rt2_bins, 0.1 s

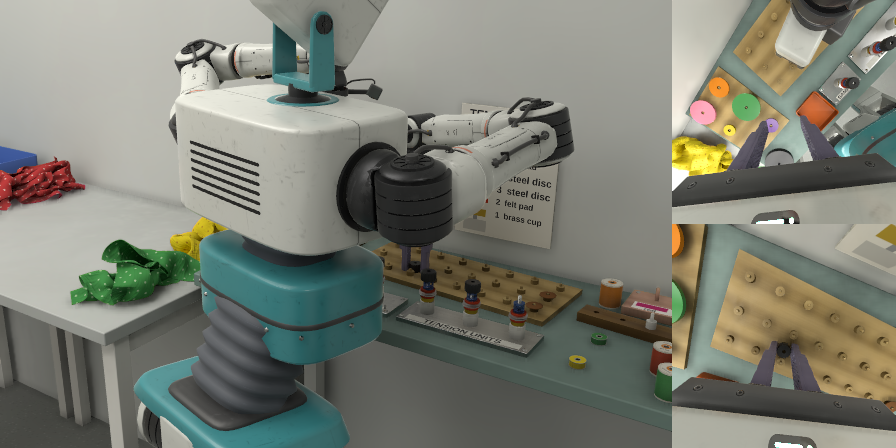R 409 90 22, 0 0 -100, 46 -89 0, 25. L 299 215 152, 0 -1 -100, -46 -89 1, 60. Base. Camera -616 -873 585, 62 72 -33, 76 -65 0

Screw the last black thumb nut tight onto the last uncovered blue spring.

0 128 128 131 128 128 128 227 128 128 128 128 128 128 136 128 128 128
